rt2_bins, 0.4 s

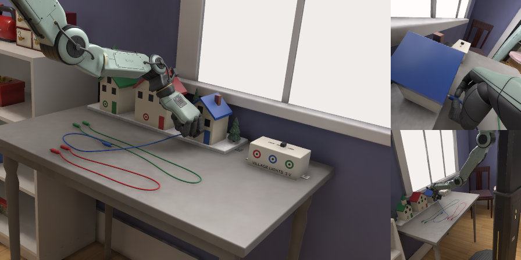R 750 55 820, 26 17 -95, 29 -95 -9, 0, tips 23 43 129, 24 69 130, 8 54 76, -14 51 68. Base. Camera -141 -1081 1347, 59 73 -33, 79 -60 9

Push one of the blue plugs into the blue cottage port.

0 130 129 128 128 128 128 255 128 128 128 128 128 128 128 128 128 128 128 128 128 128 128
